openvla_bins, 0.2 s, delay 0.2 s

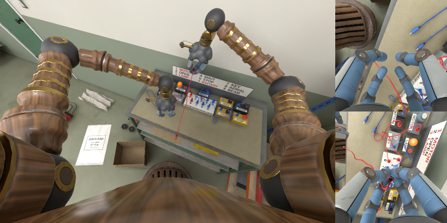R 161 -265 760, -14 43 89, 81 -47 35, 6, tips 0 -10 178, 10 1 178, 2 15 180, -16 -2 180. L -9 3 837, 0 50 87, -71 -61 35, 34, tips 0 27 179, 26 0 179, 0 -27 179, -26 0 179. Base. Head 0 60. Camera 918, 0 -50 -87

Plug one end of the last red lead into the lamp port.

130 111 126 129 135 134 0 128 128 128 128 128 128 128 128 128 128 128 128 128 128 128 128 128 128 44 128 128 128 128 128 128 128 128 128 128 128 128 128 128 128 128 128
